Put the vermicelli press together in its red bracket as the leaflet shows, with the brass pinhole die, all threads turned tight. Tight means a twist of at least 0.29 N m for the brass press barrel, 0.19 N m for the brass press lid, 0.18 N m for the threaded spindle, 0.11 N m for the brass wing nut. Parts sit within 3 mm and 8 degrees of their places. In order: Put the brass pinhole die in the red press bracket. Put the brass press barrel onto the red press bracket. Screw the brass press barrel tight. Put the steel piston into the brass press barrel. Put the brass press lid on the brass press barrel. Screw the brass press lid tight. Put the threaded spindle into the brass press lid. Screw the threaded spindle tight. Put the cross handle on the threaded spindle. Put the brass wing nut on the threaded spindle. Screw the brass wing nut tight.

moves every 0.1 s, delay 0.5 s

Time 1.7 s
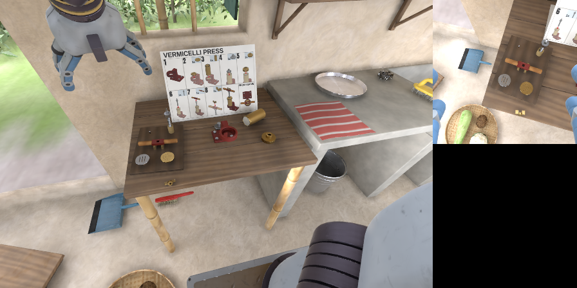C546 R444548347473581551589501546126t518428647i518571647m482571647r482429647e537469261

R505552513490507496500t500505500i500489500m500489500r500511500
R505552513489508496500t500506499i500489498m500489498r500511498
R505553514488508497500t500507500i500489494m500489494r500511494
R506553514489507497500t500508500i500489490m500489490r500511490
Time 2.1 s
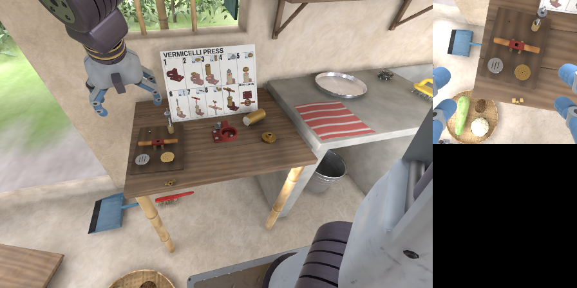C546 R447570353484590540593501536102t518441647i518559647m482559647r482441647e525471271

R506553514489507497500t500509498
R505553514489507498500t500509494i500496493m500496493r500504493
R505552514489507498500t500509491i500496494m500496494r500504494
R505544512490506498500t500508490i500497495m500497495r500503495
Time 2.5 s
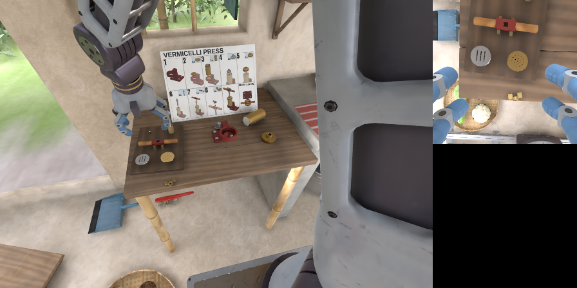C546 R449593358493596526597500525081t518448647i518545646m482545646r482455646e511476286

R504533509493505499500t500504494
R502518504496503500500t500503495
Rt500502498
R500500500t500502502i500495499m500495499r500505499
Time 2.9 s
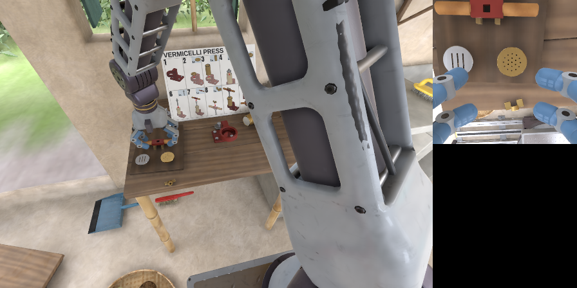C546 R452617363499600509599500514060t518459643i518535636m482535636r482465636e500487303

Rt500499501i500501500m500501500r500499500
R501502500t500502496i500499499m500499499r500501499
R501510500501500500500t500502495i500501499m500501499r500499499
R502520500
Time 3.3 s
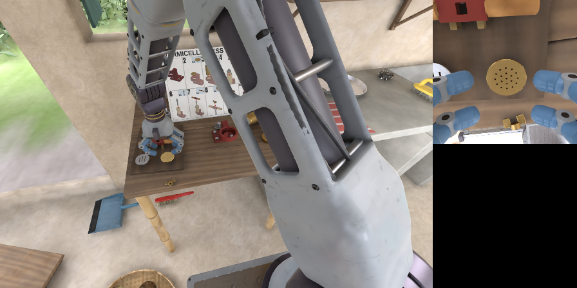C546 R454629366500600499600500508051t518466634i518533632m482533632r482467632e495497315

R501524500
R501522501
R500514501
hold
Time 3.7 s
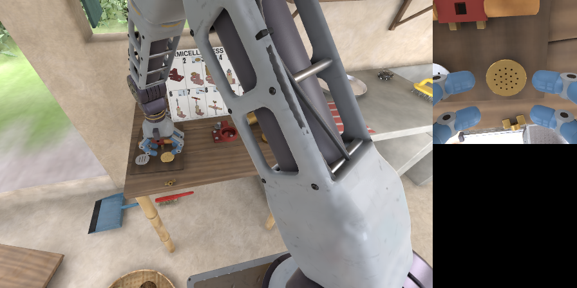C546 R454629366500600500600500508048t518467633i518532631m482532631r482468631e495497315

hold
hold
R500501499500499500500t500501500i500498500m500498500r500502500
R499502498t500504500i500495500m500495500r500505500
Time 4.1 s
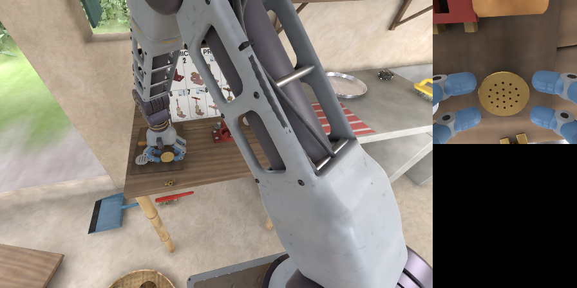C546 R454639366500600500600500508047t518468631i518531631m482531631r482469631e492501319

R499501498t500508500
R500501498i500495500m500495500r500505500
Ri500495500m500495500r500505500
Rt500497500i500499500m500498500r500502500
Rt500499499i500497499m500497499r500502499
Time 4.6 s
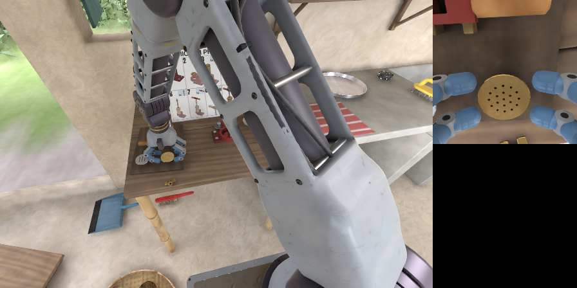C546 R454639366500600500600500509047t518468631i518531631m482531631r482469631e491502319

R500499500t500502498i500494497m500495497r500505497
R500489500m500495498r500505498
R502478501t500504499i500493498m500495498r500506498
R511471503500503500500i500495499m500496499r500504499
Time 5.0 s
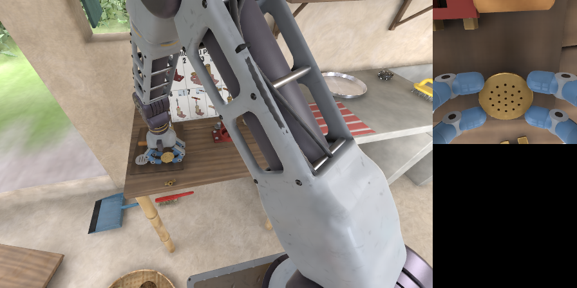C546 R454640365500600500600500509035t518475631i518527631m482526631r482475631e491502319

R522468507500505500500
R535473512500508500500
R547482515499511500500
R552487517499512500500
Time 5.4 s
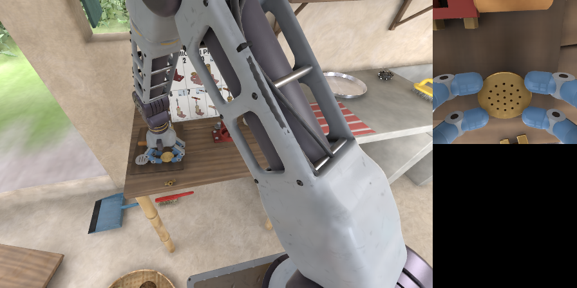C546 R454638365500600500600500509034t518474630i518525630m482523629r482476629e492501318

R553487517500512500500r500504499
R553487517500512499500
R553487517500512499500
R553488517500512499500
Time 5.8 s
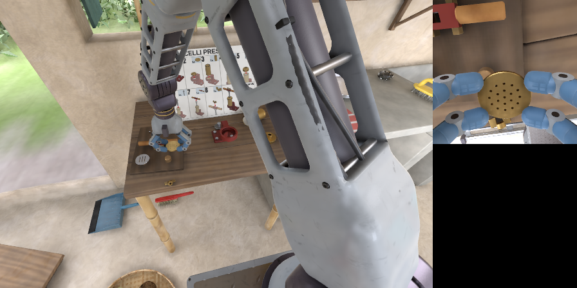C546 R463625368500600501600500502034t518474630i518525630m482523630r482476630e501493315

R551490517500511500500
R540498513500509500500
R526506508500506499500
R512507504
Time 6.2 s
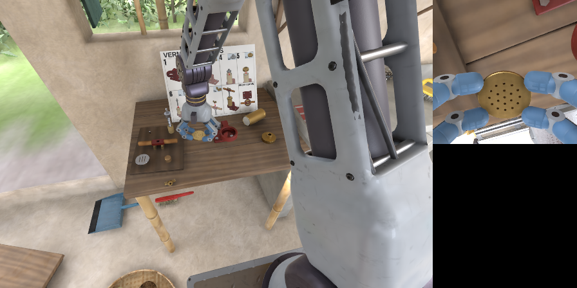C546 R486620375499600500599501483034t518474630i518525630m482523630r482477630e514489315

hold
hold
hold
R500500500
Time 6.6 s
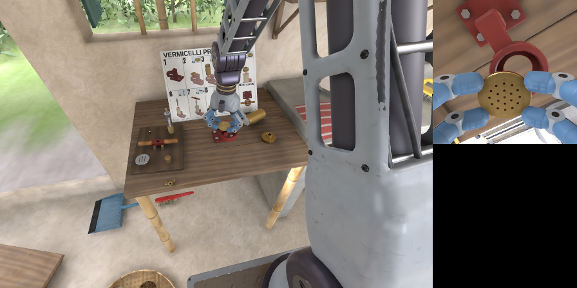C546 R507616382499600500594501467034t518475630i518525630m482523630r482477630e525487316

R500502499501501499500
R499504499
R499505500
R500505500
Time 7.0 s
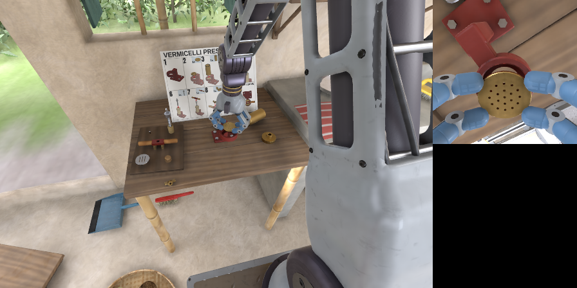C546 R511618383500600500594500465034t518475630i518525630m482523630r482477630e526488318

R500505500
R500506500
R500506500
R500505500
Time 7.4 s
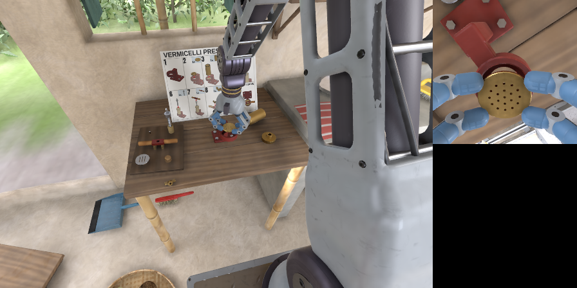C546 R510619383501600501594500465034t518475630i518525630m482523630r482477630e525488318

R500505500
hold
R500500500
hold
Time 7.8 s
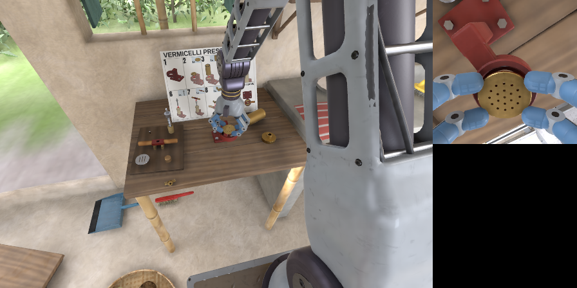C546 R510621383501600501594499465034t518475630i518525630m482523630r482477630e525489319

Rt500504498m500497500
hold
hold
hold
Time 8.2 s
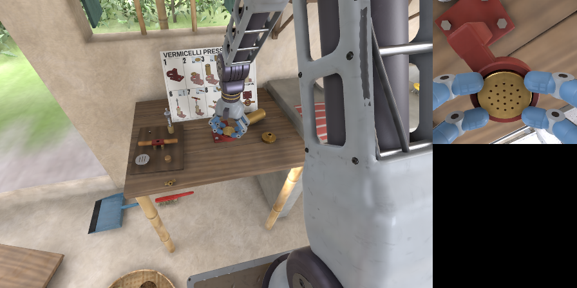C546 R510623383501600501594500465034t518475630i518525630m482523630r482477630e525490320

Rt500503498
Rt500502499i500497499m500499500r500502500
Rt500499500i500500501m500499500r500500501
Ri500501500m500501500r500499500
Rt500499500
Rt500499500i500502500m500502500r500498500
Rt500498500i500502500m500503500r500498500
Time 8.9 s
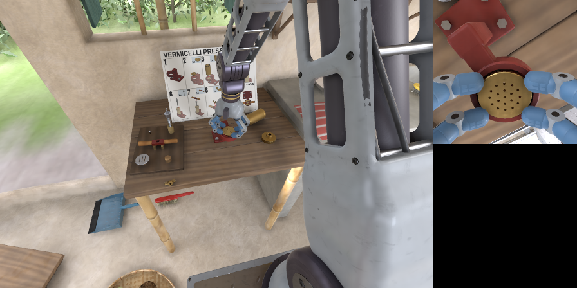C546 R510623383501600500594499465034t518475630i518525630m482523630r482477630e525489320

Rt500494501i500507500m500508500r500493500
Rt500493501i500510502m500511502r500490502
Rt500495501i500510502m500511502r500490502
Rt500497501i500507503m500509502r500495502
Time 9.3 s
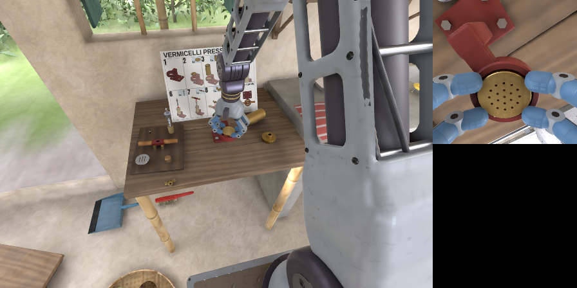C546 R510623383501600500594499465036t518473631i518525630m482523630r482476630e525489320

Rm500507502r500497502
R500500499t500501501i500498500m500500501r500500501
Rm500496500r500501500
Ri500496499r500502500
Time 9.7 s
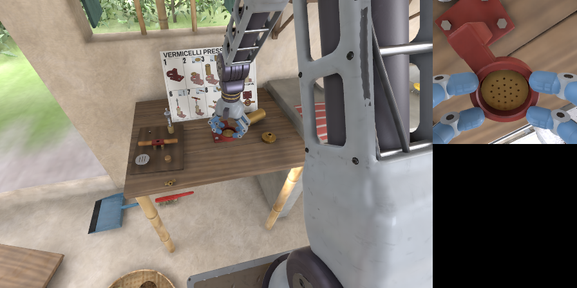C546 R510623383501600501594500465045t518469631i518530630m482529630r482471630e525489320

R500497500
R500492499t500501500
R500484500
R500478500
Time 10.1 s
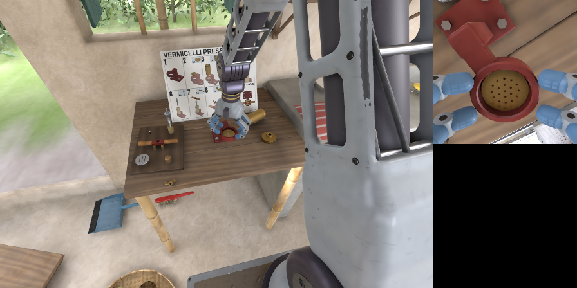C546 R510623383501600501594500465055t519466632i518537633m482538632r482465632e525489320

R500482500
R500492500
hold
hold
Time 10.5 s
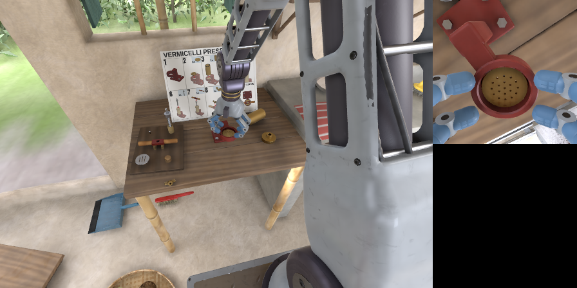C546 R510621382501600501593500465050t519467632i518533632m482534632r482467632e525488319

Rt500499500
Rt500494506i500506506m500505506r500494506
Rt500481513i500519513m500519513r500481513
Rt500473514i500530514m500530514r500470514
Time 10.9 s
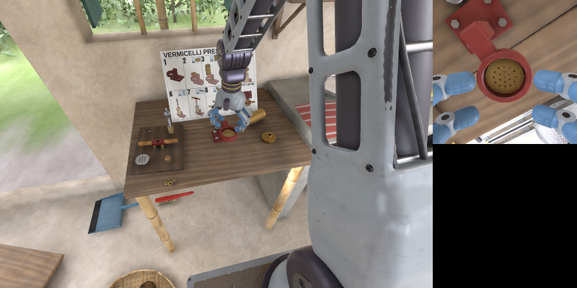C546 R510614382501600501594500465050t519467632i518533632m482534632r482467632e526486315

Rt500467508i500533508m500533508r500467508
Rt500479503i500522503m500522503
Rt500487499i500512500m500511500r500488500
hold
Rm500501500r500499500
R503499504499501501500t500506500i500498500m500498500r500503500
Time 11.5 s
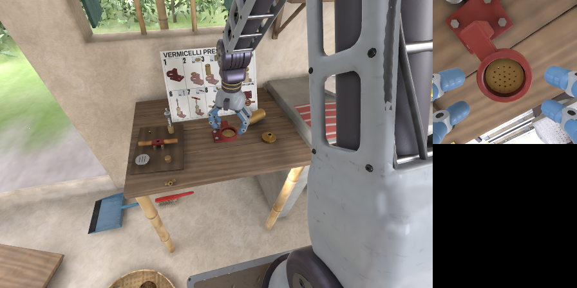C546 R510614382501600501594500465085t519450645i518551644m482551644r482449644e526486315

R512496518495506503500t500510500i500494500m500494500r500506500
R523495532491511504500t500513500i500491500m500491500r500509500
R531498542488515506500t500510500i500490500m500490500r500510500
R534502547486517508500t500507500i500490500m500489500r500511500
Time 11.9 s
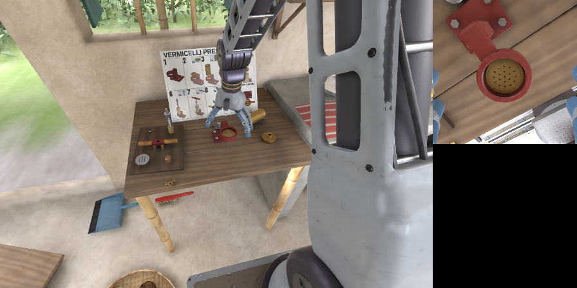C546 R510614382501600501594500465126t519427647i518574647m482573647r482426647e526486315

R536509549486518510500t500504500i500489500m500489500r500511500
R535516548487518510500t500503500i500489500m500489500r500511500
R534523546488518511500t500504500i500489500m500489500r500511500
R531527542489517511500t500506500i500489500m500489500r500511500
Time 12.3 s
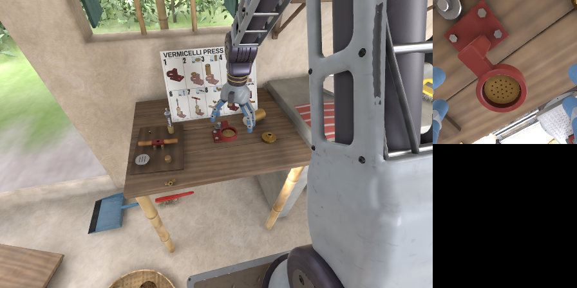C546 R515613389497600494590500456116t519436647i518568647m482568647r482432647e529489321

R526525534492514510500t500507500i500491500m500496500r500504500
R519520525495510508500t500508500i500496500m500496500r500504500
R510511513497505504500t500508500i500497500m500497500r500503500
Rt500501500i500493499m500492499r500508499
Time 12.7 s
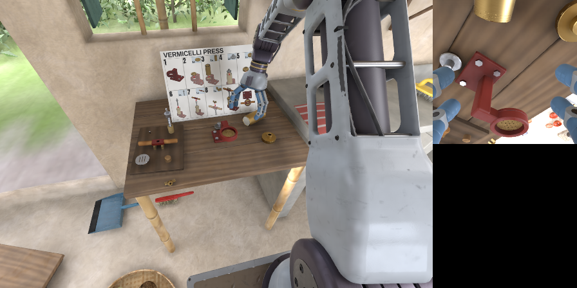C546 R530616409479595477575500434095t519444647i518555647m482555647r482445647e541508342

Rt500510499i500477496m500476496r500524496
Rt500499500i500500499m500499500r500501500
R500502500t500502500i500504501m500503501r500497501
R499512500501501500500t500501500i500507501m500507501r500493501
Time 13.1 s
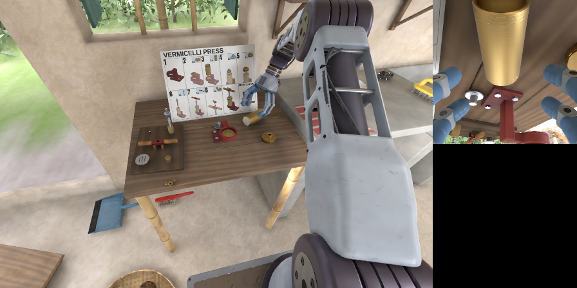C546 R541626424460587471560500420077t519452647i518545647m482546647r482454647e554533356

R498522500t500505500i500501501m500501500r500499500
R499525500m500499500
R499523500500500499500
R500514500
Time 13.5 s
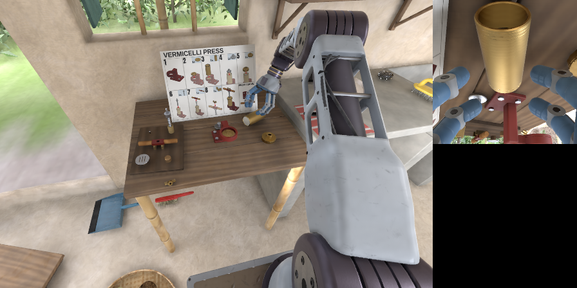C546 R542627425459586470559500419055t519459646i518531645m482531645r482469645e554536357

hold
hold
hold
Rt500502500i500498500m500498500r500502500
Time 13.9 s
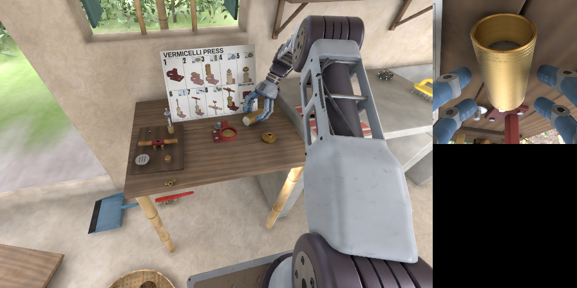C546 R541635425459587471558501419061t519461647i518539647m482538646r482462646e554539358

Rt500506500i500494500m500494500r500506500
R501500500500500501500t500509500i500491500m500491500r500509500
Rt500511500i500489500m500489500r500511500
Rt500504500i500496500m500496500r500504500
Rt500509498i500487497m500487497r500512497
R500501499t500520493i500472489m500472490r500527490
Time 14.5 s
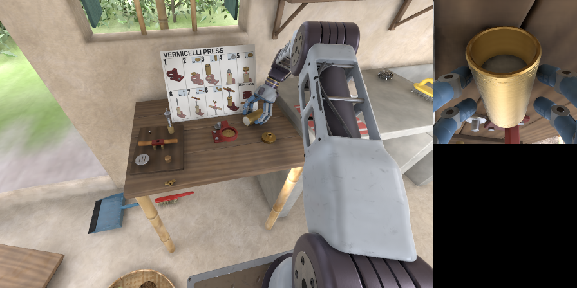C546 R542638425460587471558500419060t519462647i518538647m482538647r482462646e554541359

R500499499t500530487i500458480m500458480r500540481
R499488498501498503500i500460481m500460481r500540482
R497476495505494507500
R495468490514486515500
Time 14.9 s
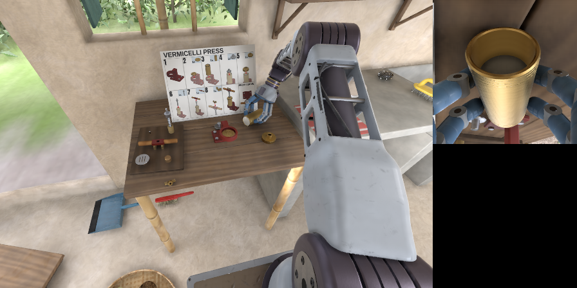C546 R542638425459587471558501419044t519471647i518530647m482530647r482470647e555541359

R492467484521479522500r500538483
R491468481526477524500
R489469481530477523500
R489469480533479520500
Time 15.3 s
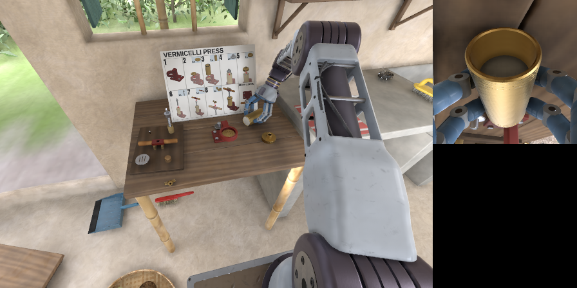C546 R541637424458586471559502419039t519473646i518528646m482528646r482472646e555540358

R489469480534482518500
R489470479535484515500
R488473479537485511500
R487477477538487508500
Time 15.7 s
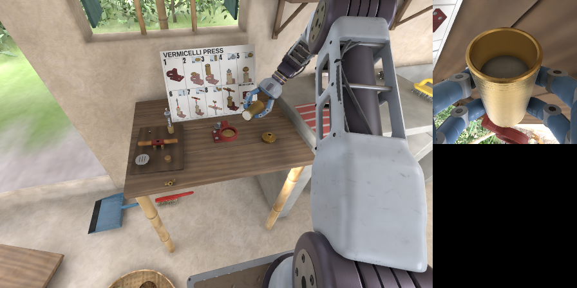C546 R537624419441578481572541444039t519473646i518528646m482528646r482473646e558525351

R486481476537488505500
R484485475536489501500
R483490474536490498500
R482496472535490496500
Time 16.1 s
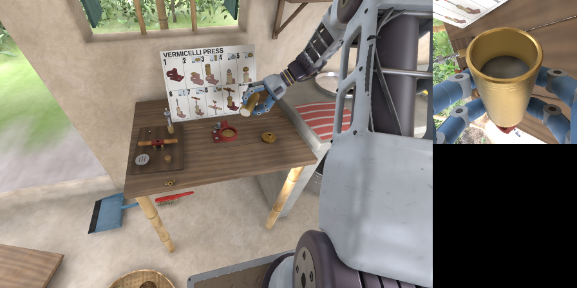C546 R531611411424565499565576495039t519473646i518529646m482528646r482473646e560509340

R481501470533490493500
R479504469532489490500
R480506470530489488500
R484512477523492489500
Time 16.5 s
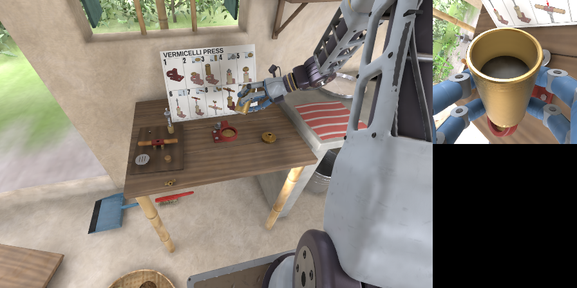C546 R525602401418554519556567548039t519473646i518529646m482528646r482473646e559497328

R490515485515494492500
R495511493507496496500
hold
hold
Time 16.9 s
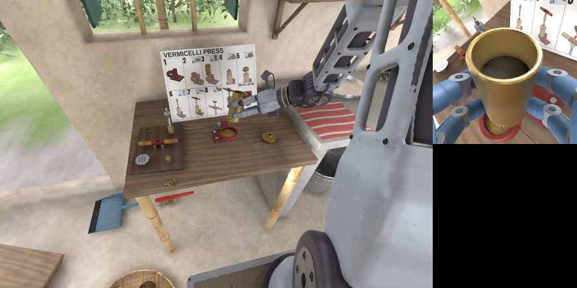C546 R516602389420549534551528581039t519473646i518528646m482528646r482473646e555490320

hold
R501499500500500499500
R501500499500500498500
R500502498501500498500
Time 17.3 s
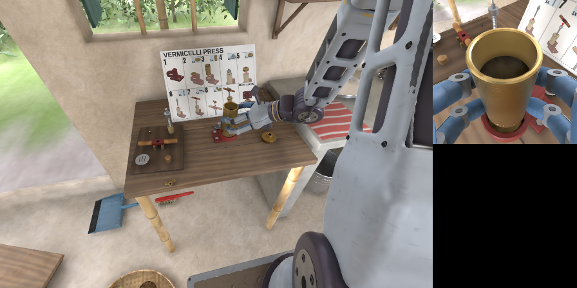C546 R511608382422550539545500589039t519473646i518528646m482528646r482473646e552489320

R500504499
R500505500
R500505500
R500504500
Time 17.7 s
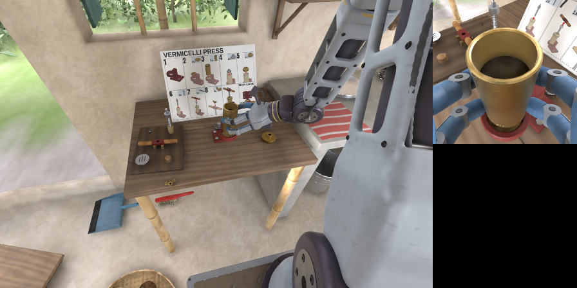C546 R511608382423551539545500589039t519473646i518528646m482528646r482473646e552489320

R500504500
R501504500
R501503500
R500499500
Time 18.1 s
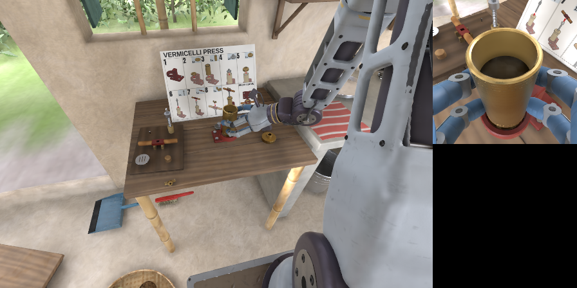C546 R511610382424552539545499589039t519473646i518528646m482528646r482473646e552490321

hold
R501499499
hold
hold
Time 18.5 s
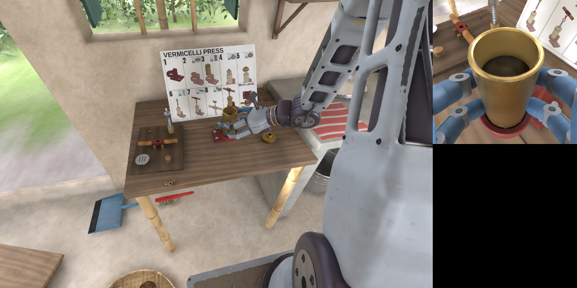C546 R511612382423551539545499589039t519473646i518529646m482528646r482473645e552491323

hold
Rt499525490i500461482m500461483r500536484
Rt500513496i500480494m500480494r500519494
Rt501500500i500500501m500499500r500501500
Rt500499500i500501500m500501500r500499500
hold
Rt499500500
Rt500499500i500500499m500501500r500499500
R500500500t500495500i500504500m500504500r500495500
Rt500493500i500505500m500506500r500493500
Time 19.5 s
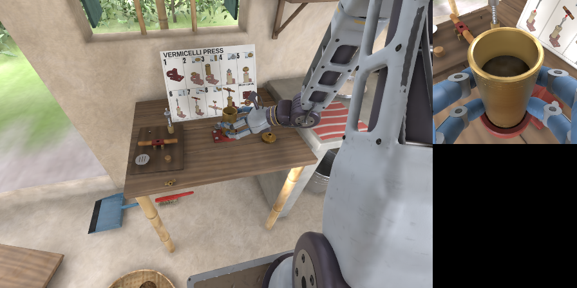C546 R511612382424552539545499589042t519472646i518530647m482530646r482471646e552491323

Ri500505500m500505500r500495500
Ri500502500m500502500
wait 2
R499497501498493496500
R499494502496483490500
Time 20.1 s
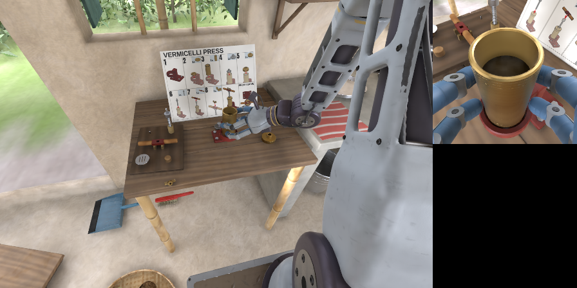C546 R511612382424551539545499589051t519467646i518534647m482534646r482467646e552491323

R499491503496474485500
R498490503496468481500
R498489504498464477500
R498488503502460475500
R497488502506458475500
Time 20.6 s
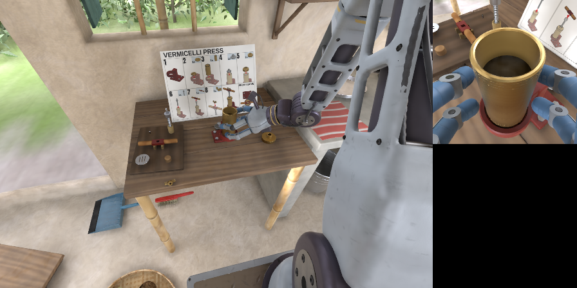C546 R511611382423554535541499591056t519464646i518536647m482536646r482464646e552491322

R496487501510456475500
R495487500514455476500
R495487499518454478500
R496488498520456482500
